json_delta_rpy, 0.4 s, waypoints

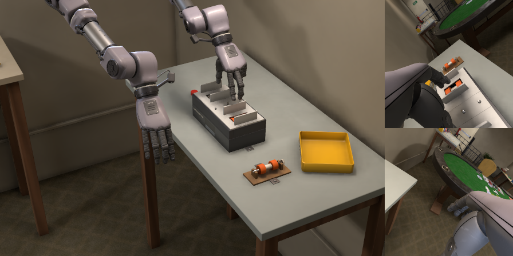R 621 44 166, 0 0 -100, 100 0 0, 96, tips 15 -12 123, 26 105 124, 5 106 125, -16 106 122, -40 102 103. L 373 340 149, 0 0 -100, -99 -12 0, 96, tips 15 12 123, 26 -104 125, 5 -106 125, -11 -40 66, -27 -38 60. Base. Camera 1946 -332 1124, -79 28 -55, 35 94 -2

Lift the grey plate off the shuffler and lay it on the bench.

{"right": {"position": {"x": 0.0, "y": -0.1, "z": 0.0}}, "left": {"position": {"x": 0.3, "y": -0.1, "z": -33.9}, "rotation": {"roll": 0.0, "pitch": 0.3, "yaw": 0.2}, "grip": 0.88, "thumb": {"thumb_x": 0.0, "thumb_y": -8.6, "thumb_z": 1.1}, "index": {"index_x": -0.7, "index_y": 6.5, "index_z": 0.1}, "middle": {"middle_x": 0.0, "middle_y": 8.8, "middle_z": -0.1}, "ring": {"ring_x": -0.3, "ring_y": 0.0, "ring_z": 0.1}, "little": {"little_x": 0.0, "little_y": 0.0, "little_z": 0.1}}, "base": {"forward": 0.1, "left": 0.0, "turn_left": 0.0}}
